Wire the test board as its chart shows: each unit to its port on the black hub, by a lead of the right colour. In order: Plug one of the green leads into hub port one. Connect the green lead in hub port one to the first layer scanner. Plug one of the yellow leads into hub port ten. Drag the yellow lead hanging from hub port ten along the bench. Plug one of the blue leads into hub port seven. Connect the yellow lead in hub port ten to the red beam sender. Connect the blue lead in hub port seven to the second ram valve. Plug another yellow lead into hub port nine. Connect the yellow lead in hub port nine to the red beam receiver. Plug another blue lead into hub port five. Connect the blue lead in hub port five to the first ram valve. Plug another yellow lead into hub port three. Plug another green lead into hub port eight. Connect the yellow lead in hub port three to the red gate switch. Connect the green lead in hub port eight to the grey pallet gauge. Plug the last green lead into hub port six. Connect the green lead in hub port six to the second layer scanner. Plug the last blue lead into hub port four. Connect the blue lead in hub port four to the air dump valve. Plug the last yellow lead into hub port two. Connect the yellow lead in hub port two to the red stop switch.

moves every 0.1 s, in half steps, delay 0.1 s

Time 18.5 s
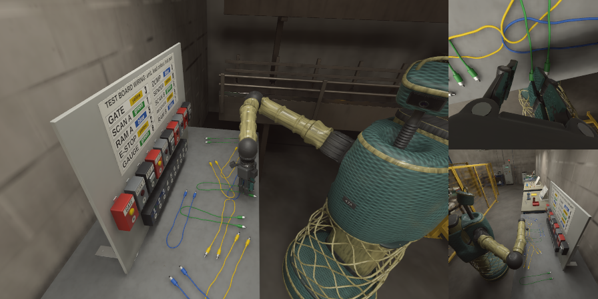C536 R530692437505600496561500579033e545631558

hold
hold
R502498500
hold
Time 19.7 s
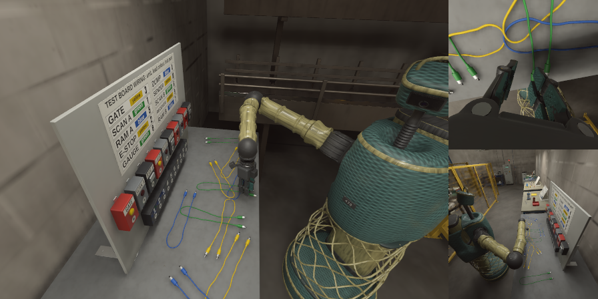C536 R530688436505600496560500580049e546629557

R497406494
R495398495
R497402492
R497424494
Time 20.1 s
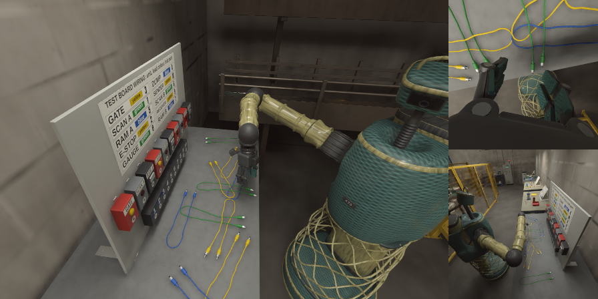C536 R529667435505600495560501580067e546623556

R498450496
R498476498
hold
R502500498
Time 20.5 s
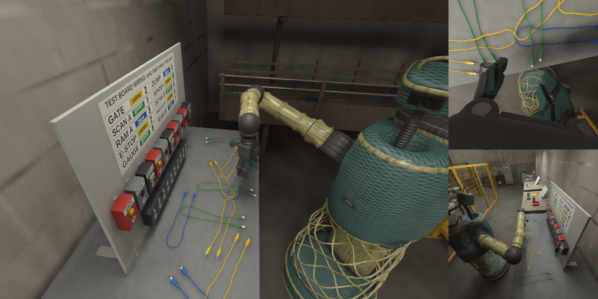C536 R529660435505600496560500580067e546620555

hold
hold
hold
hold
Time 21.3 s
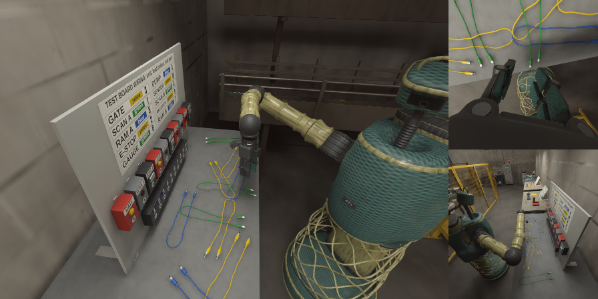C536 R530664438506600496556500583022e547623558

R510572517500464500500
R510586515500460500500
R509596511500470500500
R505598507500484500500
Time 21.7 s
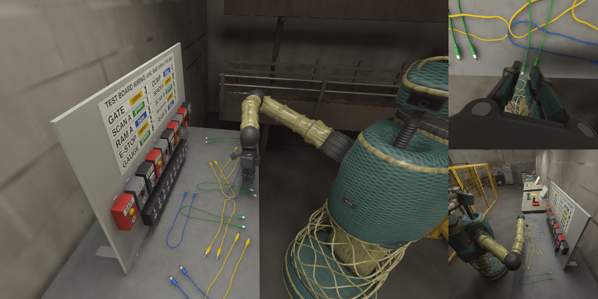C536 R532683441506600498533500595019e548631561

R505584505
R502568502
R502548500
R502532500
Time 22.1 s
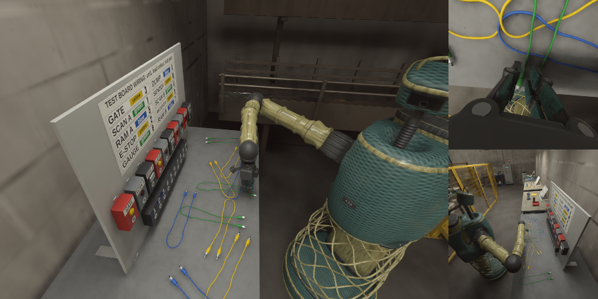C536 R533699442507600498530500595019e548635561

R502524500e500514504
R502522500498500500481
R500514498
hold
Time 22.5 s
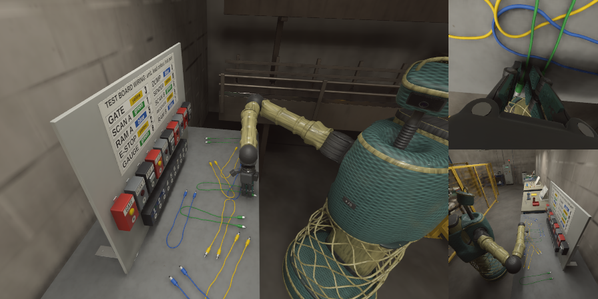C536 R533703442506600497530501595013e548637562

hold
hold
hold
hold
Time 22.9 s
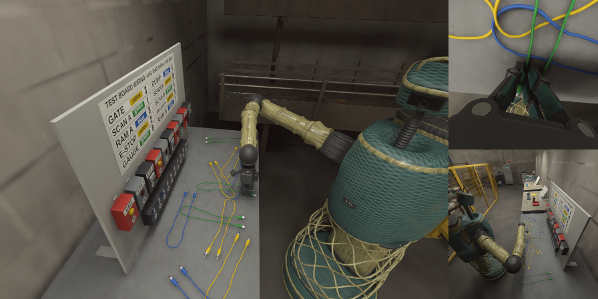C536 R533703442506600498530500595012e548637562

hold
R503492496
R509472491
R524442479500502500500
R536420465502506500500
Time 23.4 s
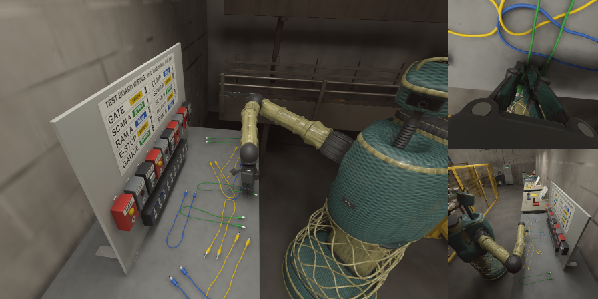C536 R535697440506600497531501595012e548634560

R534414448502524500500e469454457
R524418435500544498500e463452444
R508432431500560498500
R492446432500570500500
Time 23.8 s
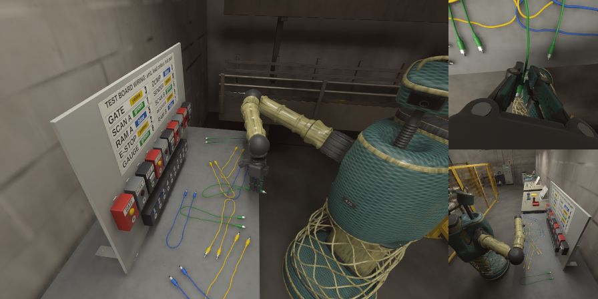C536 R540679427505600496558500581012e540623549

R476460434500572500500
R463472440500574500500e473468447
R453480445500574500500
R445488448498574500500
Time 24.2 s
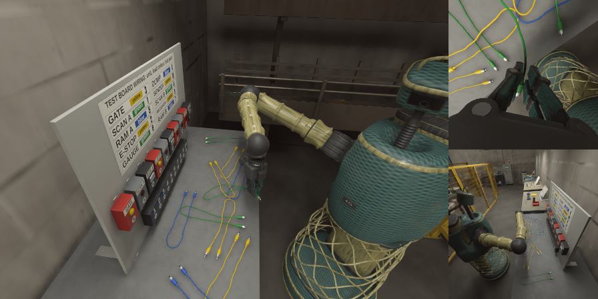C536 R533672414503600494593499537012e535614537

R442492453498574502500
R438496457500574502500e483480458
R435498462500574502500e483486458
R431502464500574502500e485484460
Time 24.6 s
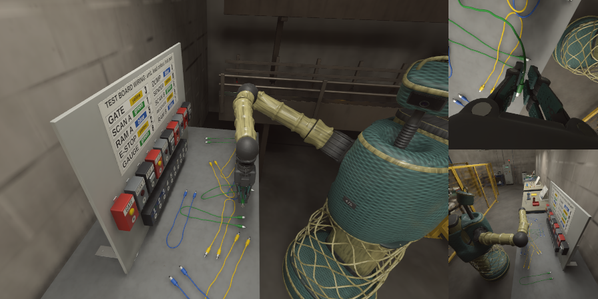C536 R519671404499600493598499481012e531609527

R432504468500572502500e487484459
R430506470500574502500e487486459
R430508472500574502500e489484459
R428510474500574502500e489486459
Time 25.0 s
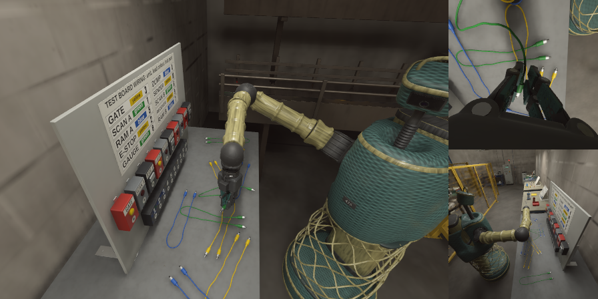C536 R504672397496600495572500431012e528606517

R429510478500574502500e489488459
R427510481500574502500e489490459
R421514481500572504500e487494455
R415518480500570502500e486496451
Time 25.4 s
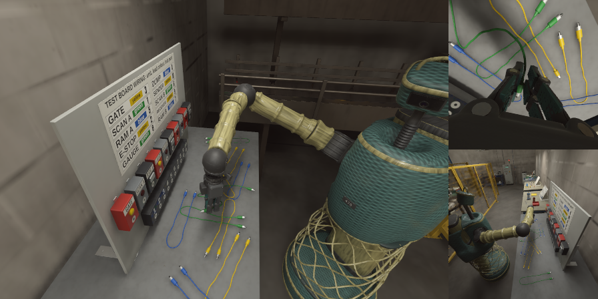C536 R487675392494600498524500403012e525604507

R403520479500558502500e483502446
R391524483500544502500e481512442
R392528487500524502500e479524446
R404528491500508504500e483526456
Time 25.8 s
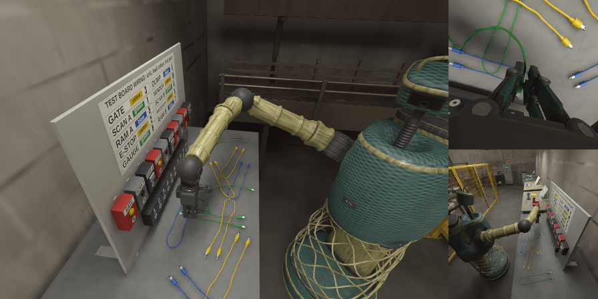C536 R464680388494600501490500400012e521606494

R429524496
R456516501
R478508503
hold
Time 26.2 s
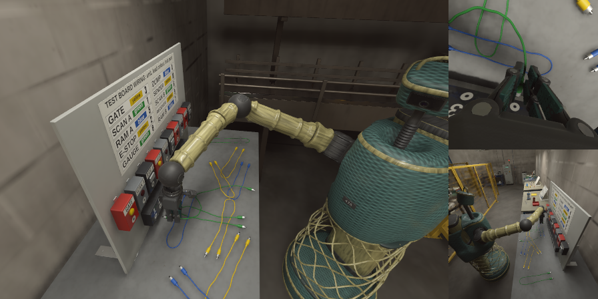C536 R453683388493600501489500401012e519609489

hold
R502500500
hold
hold
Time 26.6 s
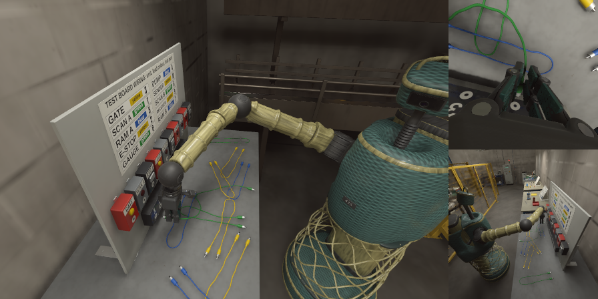C536 R453684388493600501490500401012e519609489

hold
R500500500
hold
hold
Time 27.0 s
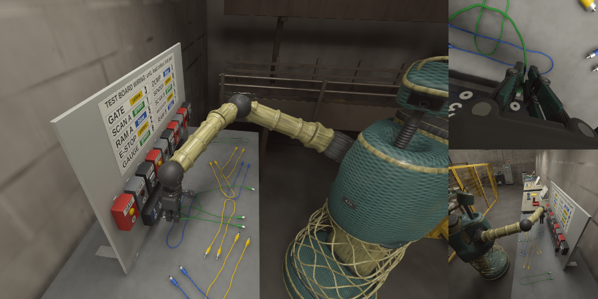C536 R453684388493600501490500401012e519609489

hold
hold
hold
hold
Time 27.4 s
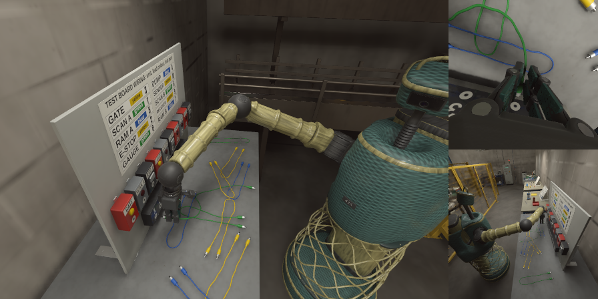C536 R453684388493600501490500401012e519609489

R490492497
R479486494
R479490496
R482498500
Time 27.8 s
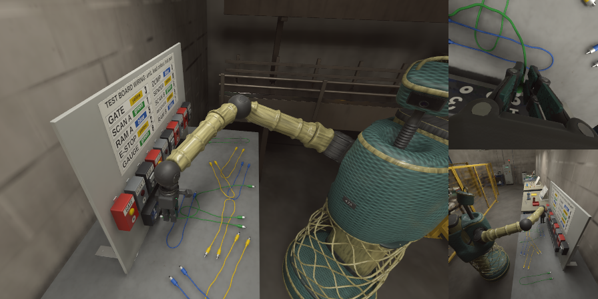C536 R449682387493600501490500401012e519609487

R482500502
R482500500e495512495
R480500500
R478500503
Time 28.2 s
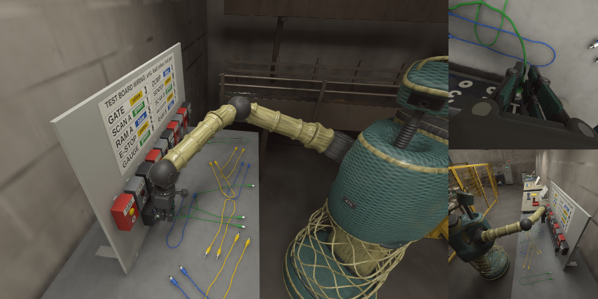C536 R446682388494600501489500401012e518611485

R482500502
hold
hold
hold
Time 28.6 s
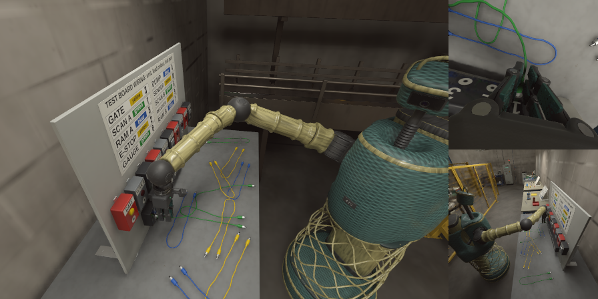C536 R445682388494600501489500401012e518611484

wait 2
R496500500
R502500500
R504500500
hold
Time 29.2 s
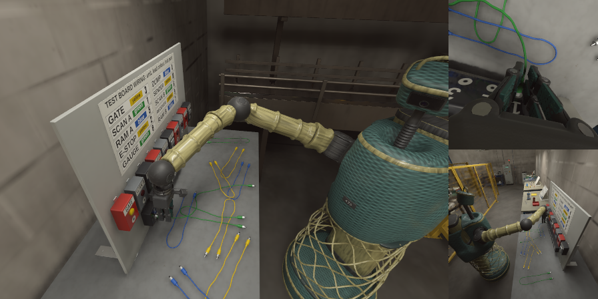C536 R445682388492600501490500401012e518611485

hold
hold
hold
R504498500500500500521
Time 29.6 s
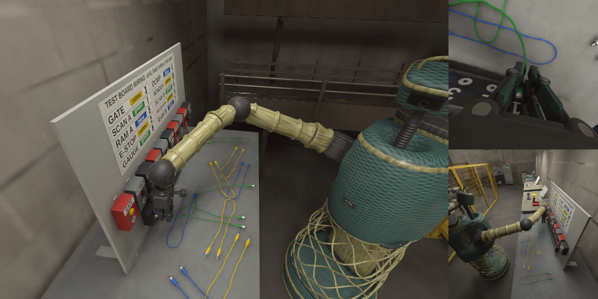C536 R445682388492600501490500401012e518611485

hold
R502498500
hold
hold
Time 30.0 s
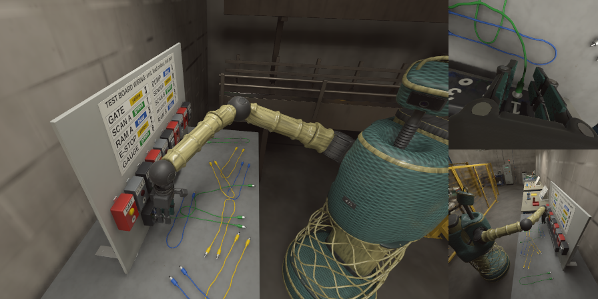C536 R446682388492600501490500401034e518611485

hold
hold
hold
hold
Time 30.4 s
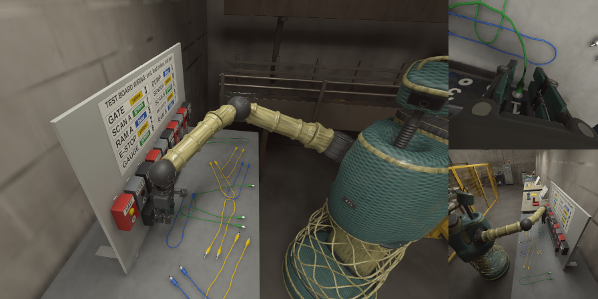C536 R446682388492600501490500401034e518611485

hold
hold
hold
hold
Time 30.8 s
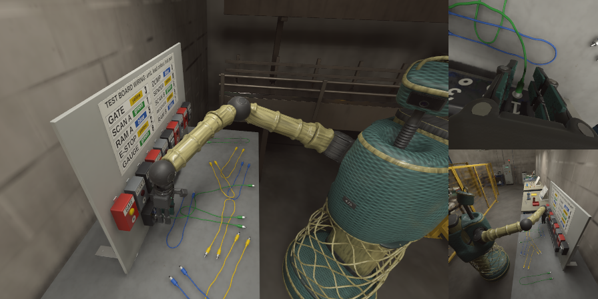C536 R446682388492600501490500401034e518611485

R510484503
R525470507
R549458524500496500500e516476548
R569458540500486498500e521480574
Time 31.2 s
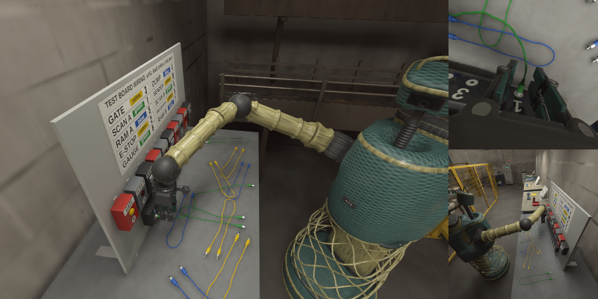C536 R451677390492600501491500400034e520607491

R577470551500466496500e523490588
R577484553500444496500e523500590
R568494548502430496500e520510580
R558496543502424496500e516516565
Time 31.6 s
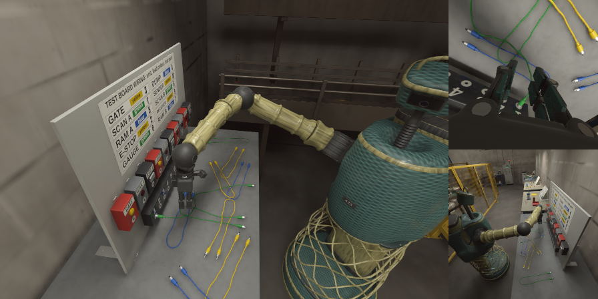C536 R468672402494600498529500404034e525606510

R551502540502424496500e515518559
R551504538502424496500e514520553
R551504538503422496500e514520549
R551506538503422496500e514522547
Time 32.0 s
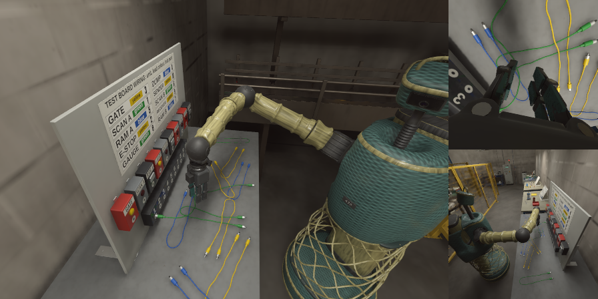C536 R479673411497600497577500436034e528611522

R549508538503422496500e516520546
R549510538504424498500e515520544
R549510538504424498500e517518544
R549510538504424498500e517522544
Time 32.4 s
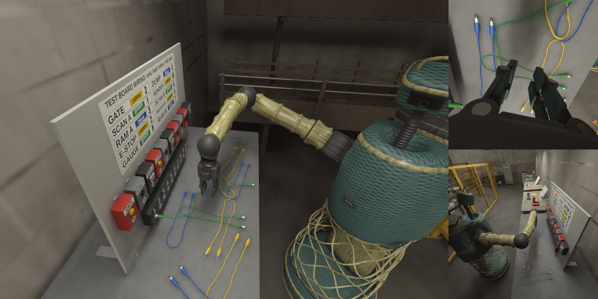C536 R490675419500600498599500490034e532615533

R549510538502424500500
R549510538502424500500
R549512538504424500500
R547512539504424502500e521526542
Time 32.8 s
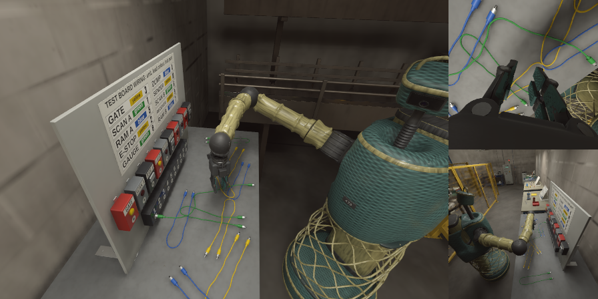C536 R500678428499600500588501547034e537619543

R547512539502424502500
R547514539502424500500
R549514538502426502500
R553514542502426502500
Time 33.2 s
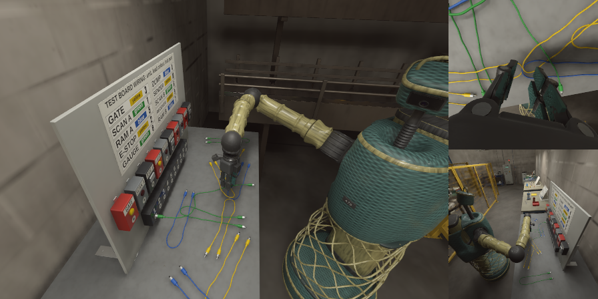C536 R511681437497600501547501588034e543625553

R565518551502430502500e544540561
R574524560500442500500
R576530561500464500500
R571532558500486500500
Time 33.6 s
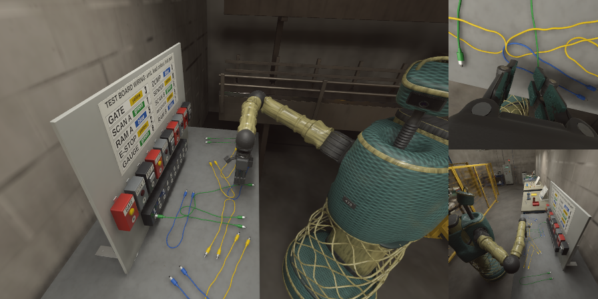C536 R526686450495600499506501600034e554634567

R551534538
R527532521502500498500
R509518507
hold
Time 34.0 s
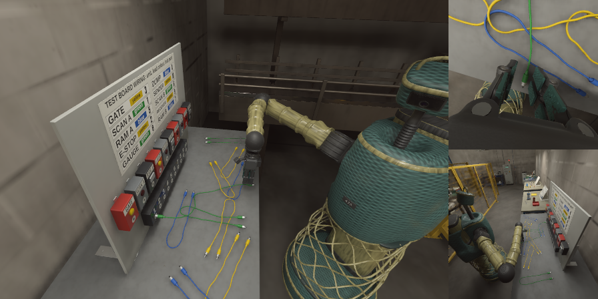C536 R533693456495600500505501600034e561639573

R502498500
hold
hold
R500500498
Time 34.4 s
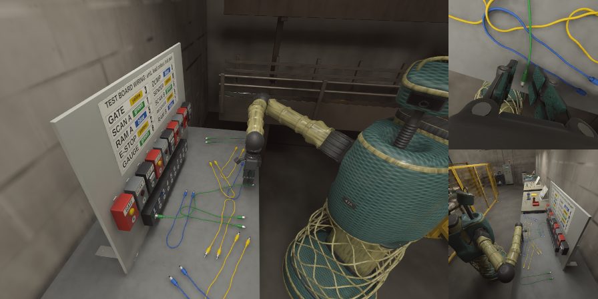C536 R533693456495600500505500600034e561639573

hold
hold
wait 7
R501506506500498500490
R499514512500494500500
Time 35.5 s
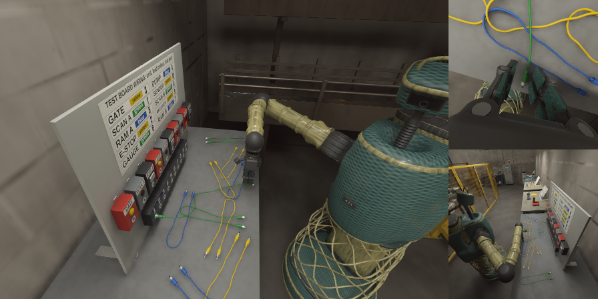C536 R533693456495600500505500600034e561640574

R499526512500492500500
R499536506500492500500
R500534502500494500500
R500524500
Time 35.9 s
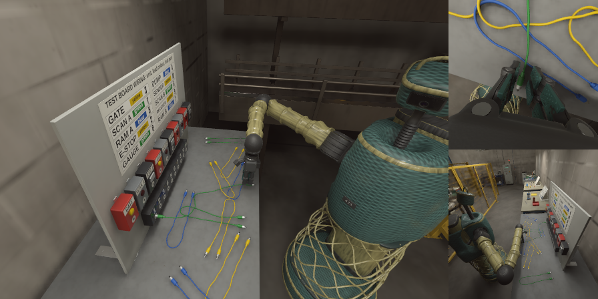C536 R533699458496600500499500600024e563642575

R502518500
R502516498
R500510498
R500508500500500500476
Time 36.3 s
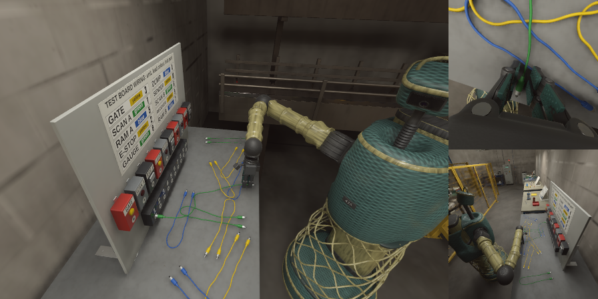C536 R533703458495600500499500600024e563643575

hold
hold
hold
hold
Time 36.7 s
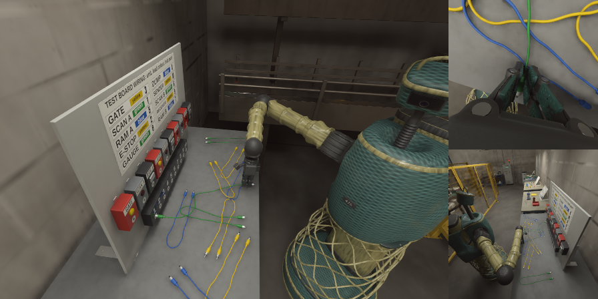C536 R533703458495600500499500600012e563643575

hold
hold
hold
hold
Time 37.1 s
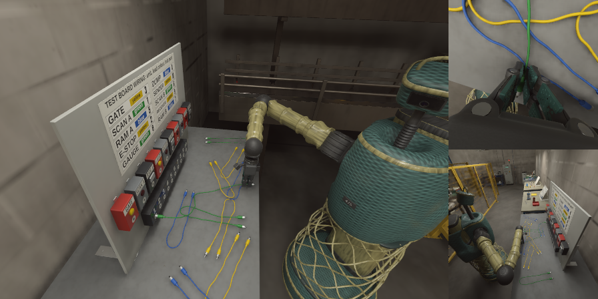C536 R533703458495600500499500600012e563643575

R497490492
R490472487
R474450471500502500500
R460434452500508500500
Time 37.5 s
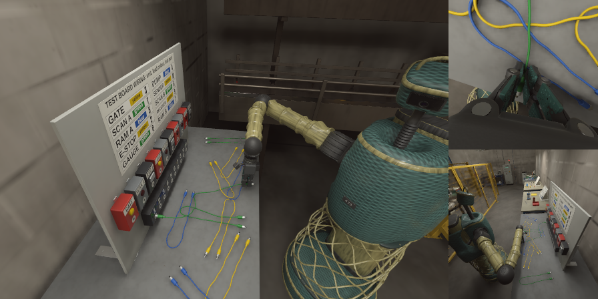C536 R531699456495600500499500600012e560639572

R448434438500526500500e438452439
R444440434500546500500
R448452440500560500500
R455460445500570502500
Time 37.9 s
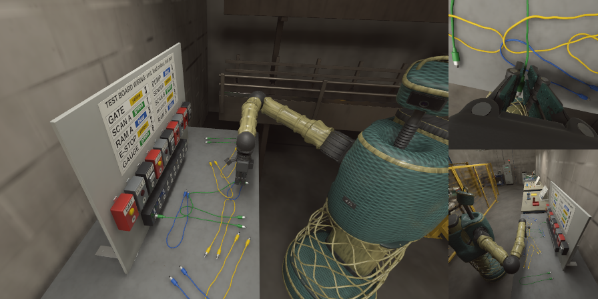C536 R520685443496600501524500597012e547628558

R460466450500574502500
R462468452500572502500e465468448
R462470454500574500500e467474448
R462472454500574500500
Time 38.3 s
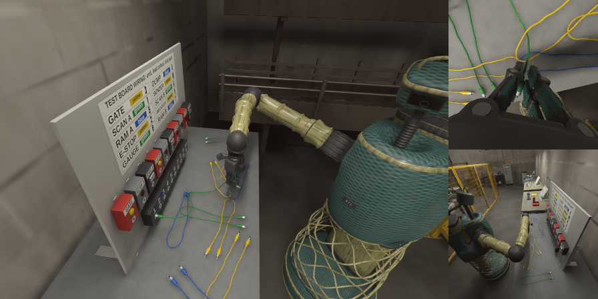C536 R511677432497600503572500569012e539620546

R462470452500574502500
R462472452500574502500
R462474452500574500500e477470446
R460472452500574500500e477476446
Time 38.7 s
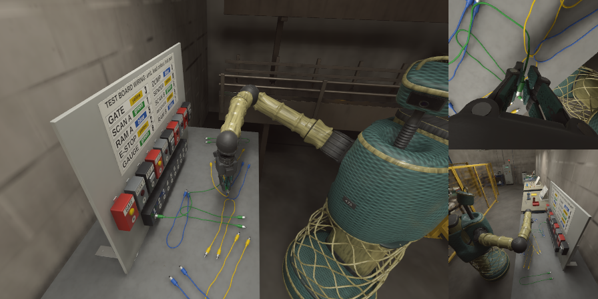C536 R502671422500600504598500518012e533612534

R458472453500574502500e479476446
R460474454500572502500
R462474454500572502500
R460474452500574502500e488472447
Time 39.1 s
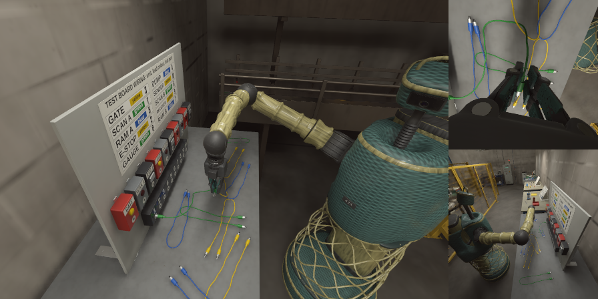C536 R493665412502600504593500462012e529606521

R458474453500574500500e488476447
R458476453500574500500e490476447
R458476455500574502500e492474447
R458476453500574502500e494476446
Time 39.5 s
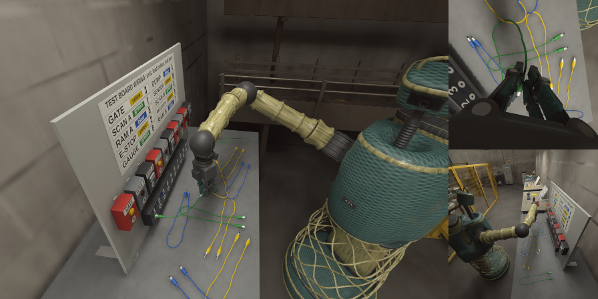C536 R484659401505600503557499418012e527600509

R452474449500572502500e493476440
R445474446500570502500e492478432
R434468439500560502500e490482419
R424466435500546502500e489490407
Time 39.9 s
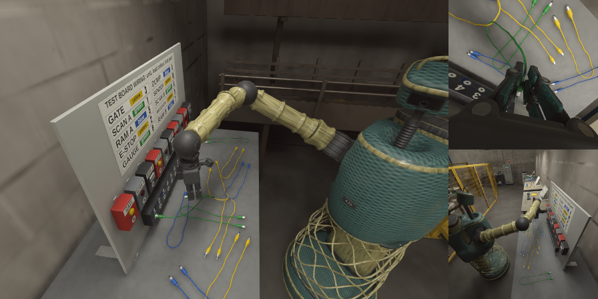C536 R472653390505600500506500400012e525596493

R418470439500526502500e488496403
R420476451e491504410
R436484471e492510434
R456492487
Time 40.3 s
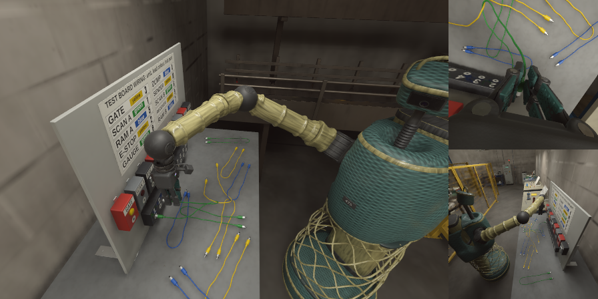C536 R455647378506600500489500401012e523596473

R479498496
R496500498500500502500
hold
hold
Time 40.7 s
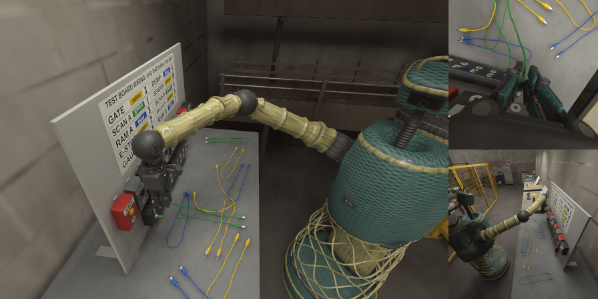C536 R450647377504600500489500401012e522597471

hold
hold
hold
R498498500
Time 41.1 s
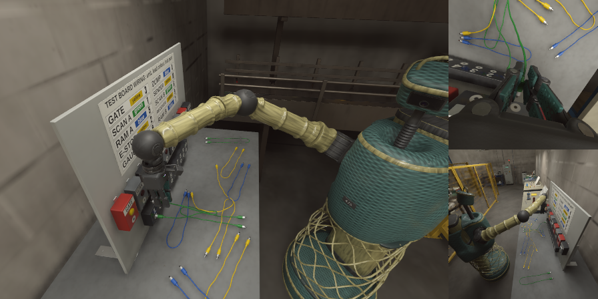C536 R450647377504600500489500401012e522597471

R488494497
R477490495
R477494497
R482498500
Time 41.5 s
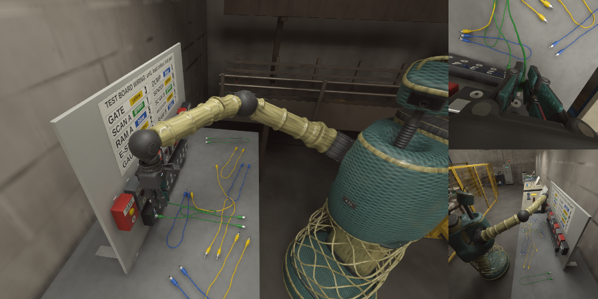C536 R447645376505600499489500401012e522597467

R484498502
R482498500
R480500500
R478500503
